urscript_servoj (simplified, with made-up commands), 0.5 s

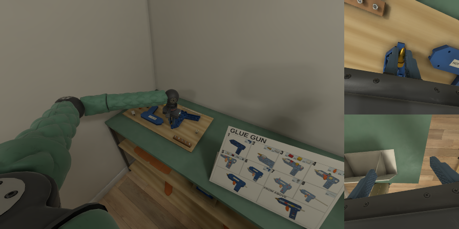R joints 101 81 -89 110 -84 100 -150, 645 -561 1168, 0 0 -100, 0 -100 0, 110. L joints 66 51 -79 107 73 -87 -133, 732 245 871, 0 0 -100, 15 99 0, 14. Torso joints 711. Base. Head 20 40. Camera 142 26 1479, 71 26 -65, 34 -94 0
right: servoj([1.7710, 1.4093, -1.5578, 1.9208, -1.4704, 1.7520, -2.6208])
right: rq_move(0)
left: servoj([1.1566, 0.8847, -1.3769, 1.8750, 1.2765, -1.5195, -2.3167])
left: rq_move(222)
set_torso([0.711])
set_base([0.000, 0.000, 0.0000])
set_head([0.3474, 0.6992])

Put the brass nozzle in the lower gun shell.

left: servoj([1.1376, 0.8787, -1.3848, 1.8634, 1.2572, -1.4995, -2.3230])
left: rq_move(232)
set_base([0.000, 0.000, -0.0002])
